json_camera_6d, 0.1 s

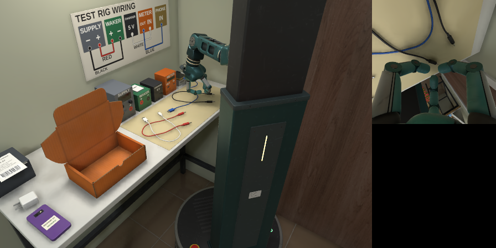R 85 -150 1249, 41 68 60, 90 -40 -16, 20, tips 0 -18 137, 16 9 137, -16 9 137. Base. Camera 641, -1 -82 -57
{"arm": {"position": [0.085, -0.150, 1.249], "rotation": [-0.136, -0.609, 0.781, 0.902, -0.403, -0.157], "gripper": 0.020, "thumb": [0.000, -0.018, 0.137], "index": [0.016, 0.009, 0.137], "middle": [-0.016, 0.009, 0.137]}, "base": [0.000, 0.000, 0.000]}

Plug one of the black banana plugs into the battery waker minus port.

{"arm": {"position": [0.087, -0.142, 1.245], "rotation": [-0.023, -0.567, 0.823, 0.898, -0.375, -0.233], "gripper": 0.020, "thumb": [0.000, -0.019, 0.137], "index": [0.015, 0.009, 0.137], "middle": [-0.017, 0.009, 0.137]}, "base": [0.000, 0.000, 0.000]}
